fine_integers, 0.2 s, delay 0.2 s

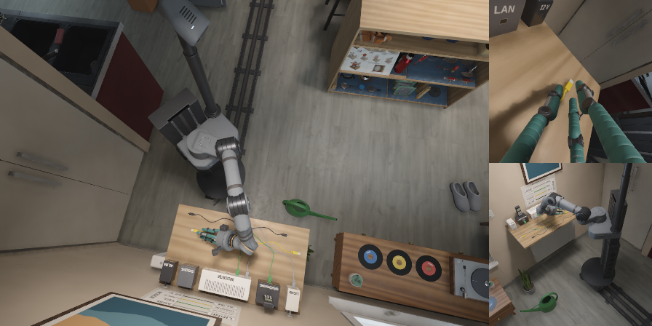R 387 -302 48, -68 -53 -50, -39 -31 87, 30. Base. Camera 567 -62 1368, -23 13 -96, 66 75 -6
38650,-30184,4759,19277,-9323,-5456,2991,0,0,0

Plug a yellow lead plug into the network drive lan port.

38173,-30467,4744,19292,-9309,-5438,2991,0,0,1
